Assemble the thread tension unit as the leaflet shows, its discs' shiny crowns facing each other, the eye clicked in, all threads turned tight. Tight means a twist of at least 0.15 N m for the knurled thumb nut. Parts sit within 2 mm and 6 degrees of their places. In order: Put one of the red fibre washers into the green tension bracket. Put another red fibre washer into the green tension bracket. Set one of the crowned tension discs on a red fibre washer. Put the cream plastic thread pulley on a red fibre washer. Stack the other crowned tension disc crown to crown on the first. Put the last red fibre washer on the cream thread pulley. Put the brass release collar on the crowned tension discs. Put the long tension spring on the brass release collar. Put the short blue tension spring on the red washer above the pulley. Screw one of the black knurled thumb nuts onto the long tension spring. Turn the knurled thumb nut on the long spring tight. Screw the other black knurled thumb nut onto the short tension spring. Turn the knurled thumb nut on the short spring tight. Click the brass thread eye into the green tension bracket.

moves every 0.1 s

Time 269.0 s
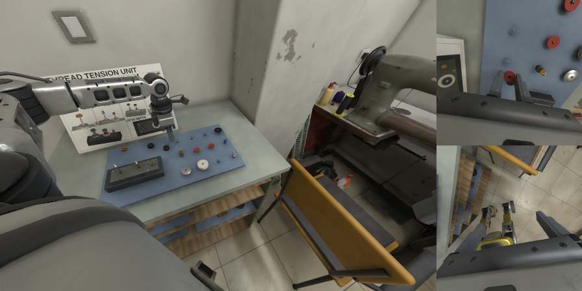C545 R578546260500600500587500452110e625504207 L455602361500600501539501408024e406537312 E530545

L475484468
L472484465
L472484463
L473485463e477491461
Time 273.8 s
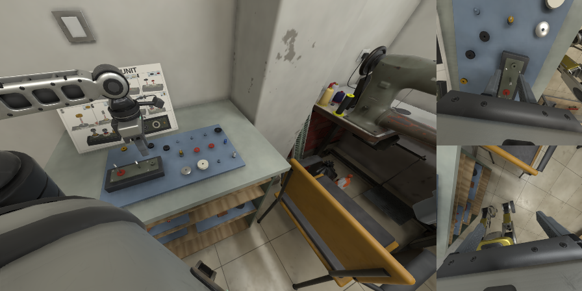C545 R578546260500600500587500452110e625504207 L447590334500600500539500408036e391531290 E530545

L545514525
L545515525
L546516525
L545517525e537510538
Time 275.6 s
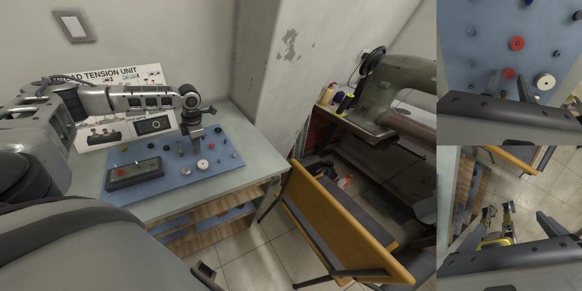C545 R578546260500600500587500452110e625504207 L482609354500600500539500408036e419542322 E530545

L500509500
L500506500
L500503500
L500501500
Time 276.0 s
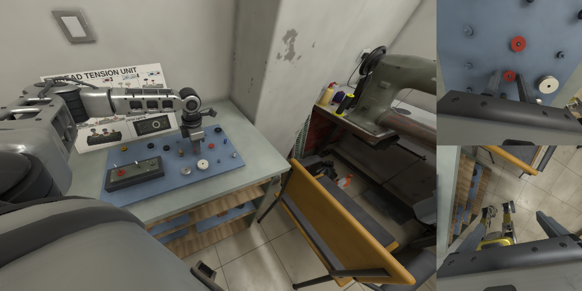C545 R578546260500600500587500452110e625504207 L482611354500600500539500408036e419542322 E530545

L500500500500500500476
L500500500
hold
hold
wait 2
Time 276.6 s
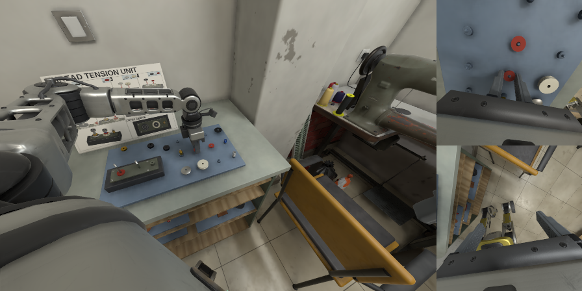C545 R578546260500600500587500452110e625504207 L482611354500600500539500408024e419542322 E530545

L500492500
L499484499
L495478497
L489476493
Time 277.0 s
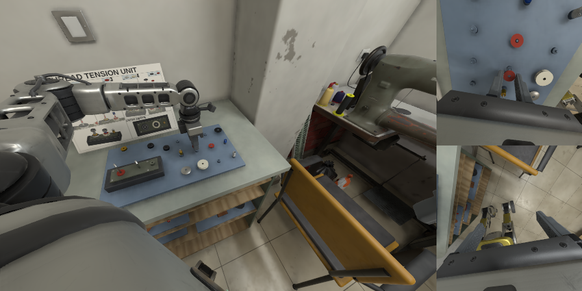C545 R578546260500600500587500452110e625504207 L481604353500600500539500408025e417541321 E530545

L478478487
L469481481
L462484478
L459486476
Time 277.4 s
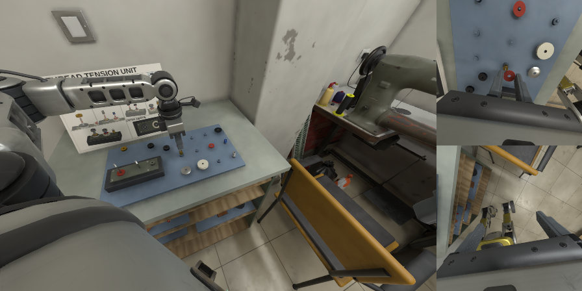C545 R578546260500600500587500452110e625504207 L467596345500600501539500408024e406536312 E530545

L458489474
L458491474
L458492475499501500500
L459494476e476493454
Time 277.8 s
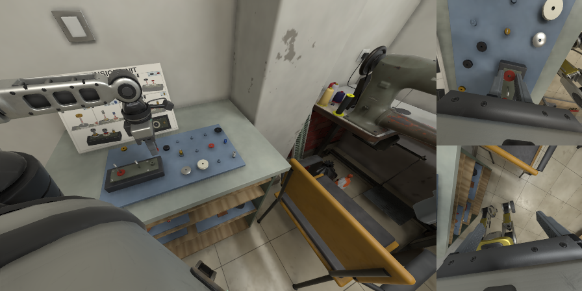C545 R578546260500600500587500452110e625504207 L449592333500600500538500408024e392531293 E530545

L464496478e482493456
L471499482e488494464
L480502488
L488503493
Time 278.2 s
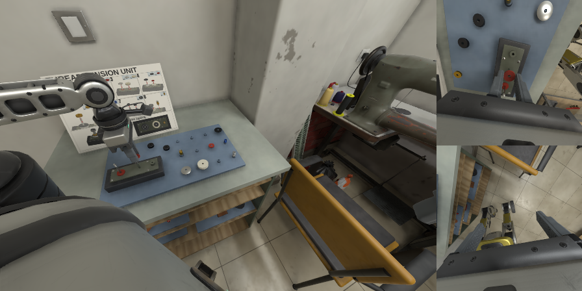C545 R578546260500600500587500452110e625504207 L438592326500600500538500408024e387529277 E530545

L494502497
hold
hold
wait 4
L500504500
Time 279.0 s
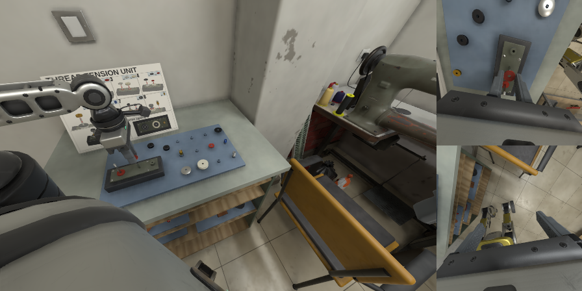C545 R578546260500600500587500452110e625504207 L437592326500600500538500408024e386528275 E530545

L500507500
L500509500
L500510500
L500513500
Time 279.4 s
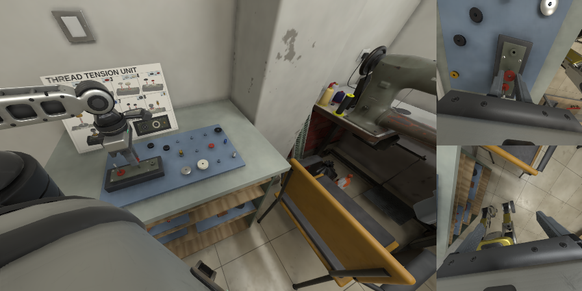C545 R578546260500600500587500452110e625504207 L437596326500600500538500408024e386528276 E530545

L500517499
L500518500
L500517500
L501511500
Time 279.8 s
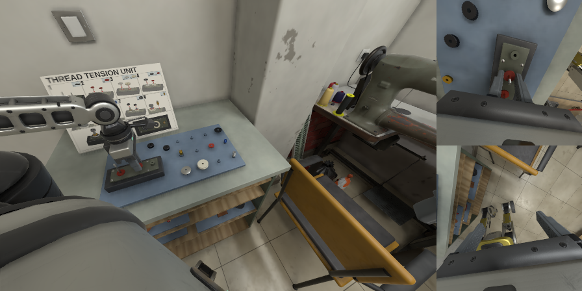C545 R578546260500600500587500452110e625504207 L437603326500600500538500408024e387528278 E530545

L500504500500500500510
L500500500500500500509
hold
hold
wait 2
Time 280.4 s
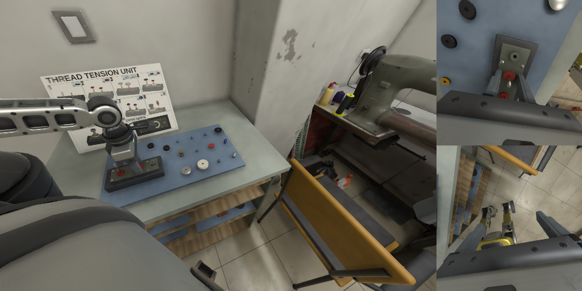C545 R578546260500600500587500452110e625504207 L437604326500600500538500408033e387528278 E530545

L500490500
L500479500
L500474500e498503493
L501475500500500500514
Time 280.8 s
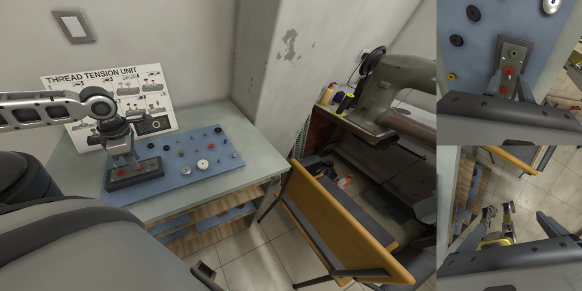C545 R578546260500600500587500452110e625504207 L437597326500600500538500408033e386529276 E530545

L505482500
L512491500
L523499501
L533505502
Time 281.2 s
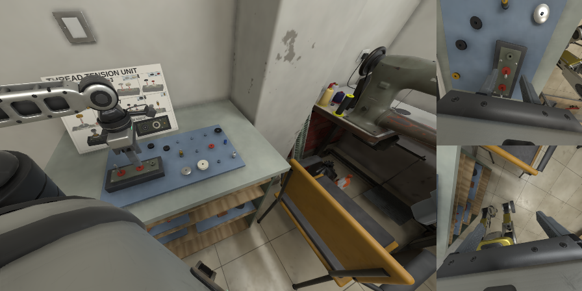C545 R578547260500600500587500452110e625504207 L442593326500600500538500408047e387530280 E530545

L540510502
L544513502
L545516502
L544517502
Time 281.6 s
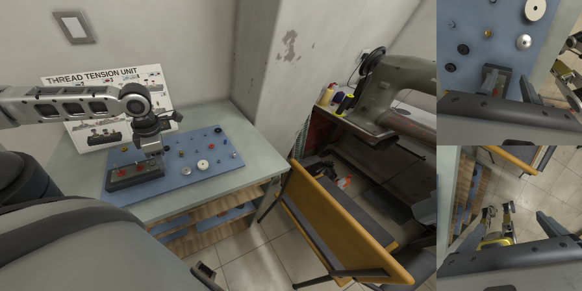C545 R578547260500600500587500452110e625504207 L461598327500600500538500408047e395533298 E530545

L539517502
L531516501
L521514501
L513511500
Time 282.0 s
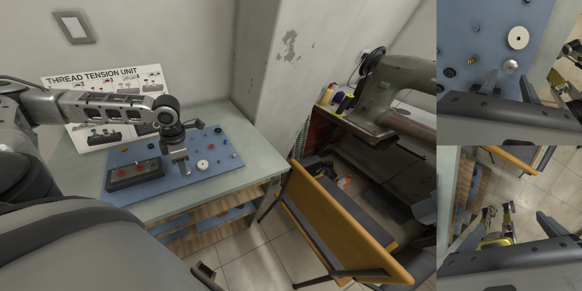C545 R578547260500600500587500452110e625504207 L474605328500600500538500408047e405538311 E530545

L506506500
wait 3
L500500500
hold
hold
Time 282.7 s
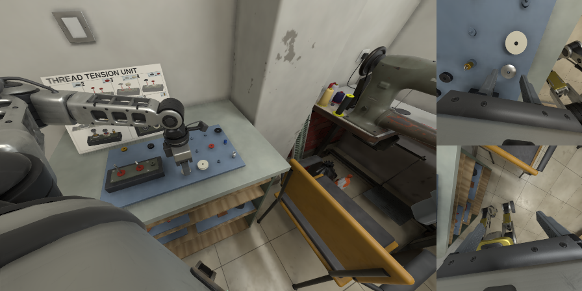C545 R578547260500600500587500452110e625504207 L476607328500600500538500408047e407539312 E530545

L499505501
L499509501
L499512501
L500512500
